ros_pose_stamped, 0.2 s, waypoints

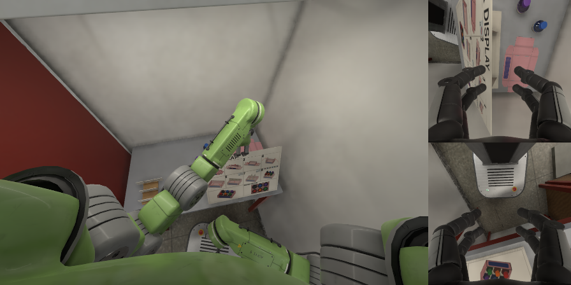R 130 -18 76, 0 1 -100, 1 100 1, 60, tips 18 -38 147, 18 37 147, -18 37 147, -18 -38 147. L 482 -58 301, 8 4 -100, 94 34 9, 48, tips 18 32 147, 18 -32 147, -18 -32 147, -18 33 147. Base. Camera 100 0 883, 56 8 -82, 13 -99 -1
right_pose: {position: {x: 0.1300, y: -0.0176, z: 0.0760}, orientation: {x: 0.004, y: 1.000, z: 0.003, w: 0.001}}
right_gripper: {position: 0.0597}
right_thumb: {thumb_x: 0.0184, thumb_y: -0.0383, thumb_z: 0.1466}
right_index: {index_x: 0.0184, index_y: 0.0374, index_z: 0.1468}
right_middle: {middle_x: -0.0184, middle_y: 0.0374, middle_z: 0.1468}
right_ring: {ring_x: -0.0184, ring_y: -0.0380, ring_z: 0.1466}
left_pose: {position: {x: 0.4817, y: -0.0581, z: 0.3009}, orientation: {x: 0.573, y: 0.818, z: 0.038, w: 0.022}}
left_gripper: {position: 0.0476}
left_thumb: {thumb_x: 0.0184, thumb_y: 0.0318, thumb_z: 0.1466}
left_index: {index_x: 0.0184, index_y: -0.0318, index_z: 0.1466}
left_middle: {middle_x: -0.0184, middle_y: -0.0322, middle_z: 0.1467}
left_ring: {ring_x: -0.0184, ring_y: 0.0325, ring_z: 0.1467}
base: {forward: 0.0000, left: 0.0000, turn_left: 0.000}

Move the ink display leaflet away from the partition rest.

right_pose: {position: {x: 0.1307, y: -0.0139, z: 0.0762}, orientation: {x: 0.004, y: 1.000, z: 0.002, w: 0.000}}
right_gripper: {position: 0.0600}
right_thumb: {thumb_x: 0.0184, thumb_y: -0.0382, thumb_z: 0.1467}
right_index: {index_x: 0.0184, index_y: 0.0377, index_z: 0.1468}
right_middle: {middle_x: -0.0184, middle_y: 0.0377, middle_z: 0.1468}
right_ring: {ring_x: -0.0184, ring_y: -0.0384, ring_z: 0.1468}
left_pose: {position: {x: 0.4824, y: -0.0538, z: 0.3008}, orientation: {x: 0.573, y: 0.818, z: 0.037, w: 0.022}}
left_gripper: {position: 0.0479}
left_thumb: {thumb_x: 0.0184, thumb_y: 0.0320, thumb_z: 0.1464}
left_index: {index_x: 0.0184, index_y: -0.0316, index_z: 0.1462}
left_middle: {middle_x: -0.0184, middle_y: -0.0320, middle_z: 0.1466}
left_ring: {ring_x: -0.0184, ring_y: 0.0325, ring_z: 0.1466}
base: {forward: -0.0121, left: -0.0270, turn_left: -0.017}
